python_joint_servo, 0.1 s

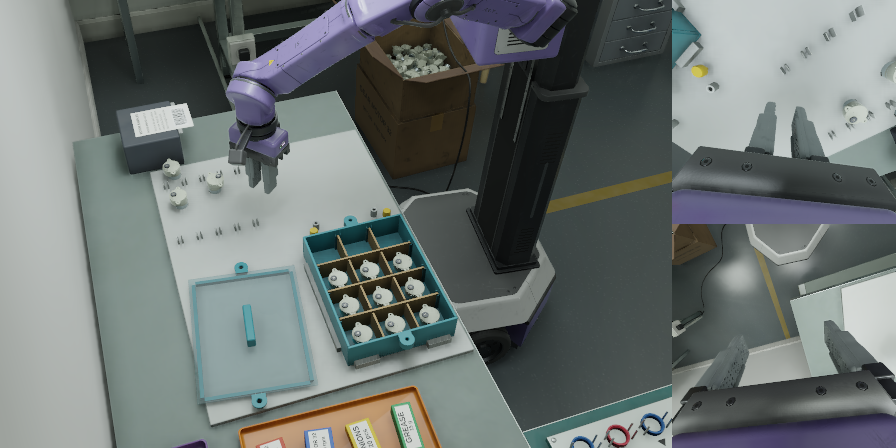R joints 156 28 54 126 -17 -79 91, 330 -75 274, 0 0 -100, 0 100 0, 94. L joints 126 24 18 85 -23 -58 -96, 564 287 83, 0 1 -100, 76 -65 -1, 22. Torso joints 719. Base. Camera 646 1285 1036, -15 -67 -73, -98 20 1
right.servo_j([2.726, 0.492, 0.941, 2.208, -0.290, -1.383, 1.580])
right.gripper.move(0.094)
left.servo_j([2.202, 0.415, 0.310, 1.487, -0.406, -1.018, -1.678])
left.gripper.move(0.022)
torso.move(0.719)
base.move(0.000, 0.000, 0.000)

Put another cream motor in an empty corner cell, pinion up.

right.servo_j([2.725, 0.492, 0.941, 2.207, -0.290, -1.384, 1.579])
left.servo_j([1.998, 0.294, 0.472, 1.171, -0.346, -1.166, -1.841])
